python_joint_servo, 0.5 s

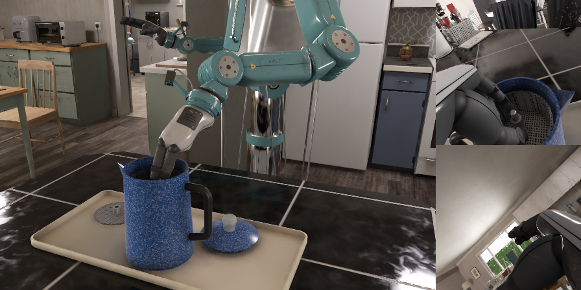R joints -23 23 6 115 33 17 68, 421 -305 368, 77 62 14, 54 -76 35, 96, tips 15 -12 123, 21 106 124, 4 106 125. L joints -10 40 19 89 19 -53 67, 396 598 157, 37 -13 -92, -38 -92 -3, 15, tips 15 -25 125, 16 -68 126, 7 -43 73. Torso joints 590. Base. Camera 427 1252 448, -19 -92 -34, -98 20 0
right.servo_j([-0.402, 0.406, 0.098, 2.015, 0.575, 0.295, 1.184])
right.gripper.move(0.096)
right.move_thumb(0.015, -0.012, 0.123)
right.move_index(0.021, 0.106, 0.124)
right.move_middle(0.004, 0.106, 0.125)
left.servo_j([-0.179, 0.698, 0.332, 1.556, 0.325, -0.916, 1.175])
left.gripper.move(0.015)
left.move_thumb(0.015, -0.025, 0.125)
left.move_index(0.016, -0.068, 0.126)
left.move_middle(0.007, -0.043, 0.073)
torso.move(0.590)
base.move(0.000, 0.000, 0.000)

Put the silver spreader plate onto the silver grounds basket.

right.servo_j([-0.401, 0.407, 0.096, 2.011, 0.574, 0.299, 1.185])
left.servo_j([-0.166, 0.671, 0.319, 1.775, 0.279, -1.094, 1.263])
left.gripper.move(0.016)
left.move_thumb(0.016, -0.025, 0.125)
left.move_middle(0.007, -0.043, 0.074)
torso.move(0.591)
